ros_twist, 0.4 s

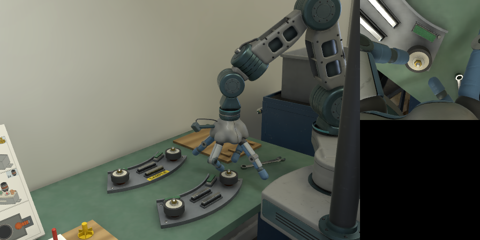R 338 143 67, 2 1 -100, 29 -96 0, 51, tips 0 -36 138, 123 0 139, 0 34 137, -121 0 140. Camera -448 787 582, 80 -49 -34, -53 -85 -4

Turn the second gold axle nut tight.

twist: {linear: {x: 0.075, y: -0.014, z: 0.168}, angular: {x: 0.17, y: -0.46, z: 0.00}}
gripper: {position: 0.060}
thumb: {thumb_x: 0.000, thumb_y: -0.004, thumb_z: 0.003}
index: {index_x: 0.000, index_y: 0.000, index_z: 0.000}
middle: {middle_x: 0.000, middle_y: 0.004, middle_z: 0.004}
ring: {ring_x: 0.000, ring_y: 0.000, ring_z: 0.000}
